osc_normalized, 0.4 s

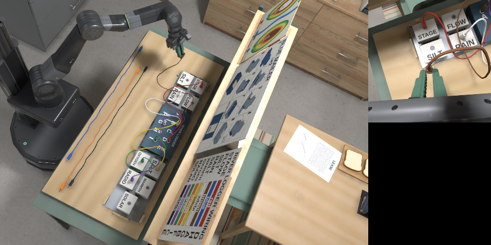R 627 384 192, 39 -11 -91, -27 -96 0, 11. Base. Camera 859 -644 1667, -4 43 -90, 90 41 16

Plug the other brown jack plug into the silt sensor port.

[0.312, -0.169, -0.330, -0.033, -0.265, 0.363, 1.00, 0.000, 0.000, 0.000]
